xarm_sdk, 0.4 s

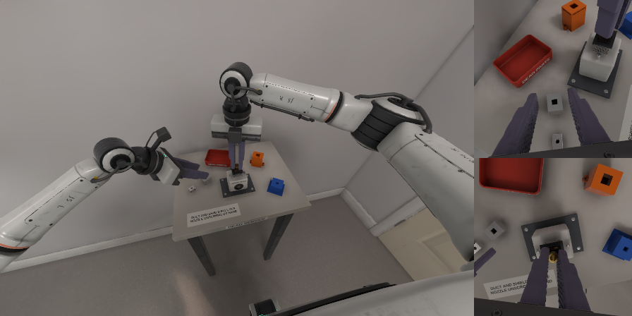R 498 -96 896, 0 0 -100, -34 -94 0, 13. L 534 28 854, 35 -58 -73, -86 -51 0, 44. Base. Camera 150 -18 1271, 70 -16 -70, -22 -98 0
right.set_servo_cartesian([498.5, -96.1, 895.8, 179.9, 0.1, -20.1])
right.set_gripper_position(84)
left.set_servo_cartesian([533.8, 28.2, 853.9, 179.9, -42.8, -59.1])
left.set_gripper_position(292)
base.move(0.0, 0.0, 0.0)

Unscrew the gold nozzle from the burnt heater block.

right.set_servo_cartesian([498.5, -96.0, 894.8, 180.0, 0.1, 31.0])
right.set_gripper_position(56)
left.set_servo_cartesian([533.9, 28.3, 853.9, 179.9, -42.8, -59.0])
base.move(-0.1, 0.0, 0.0)
